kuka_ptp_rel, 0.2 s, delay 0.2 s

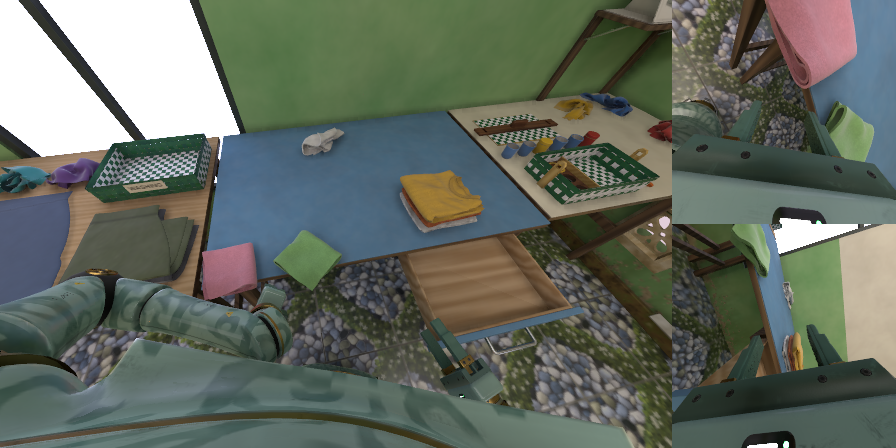R joints -26 58 -46 122 -106 -45 -123, 254 -172 864, 83 55 -9, 9 4 100, 62. L joints 37 40 -96 131 59 -148 50, 276 212 800, 46 37 -80, 88 -24 40, 61. Torso joints 343. Base. Head 9 54. Camera 136 11 1370, 58 9 -81, 15 -99 0

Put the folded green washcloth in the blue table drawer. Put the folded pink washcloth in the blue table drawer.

R: PTP_REL {A1 4.70, A2 -3.95, A3 -2.92, A4 -2.25, A5 -2.62, A6 4.64, A7 -1.03}
R: GRIP(66.8)
L: PTP_REL {A1 -2.94, A2 0.76, A3 -2.77, A4 -2.08, A5 -9.47, A6 0.36, A7 6.51}
L: GRIP(64.8)
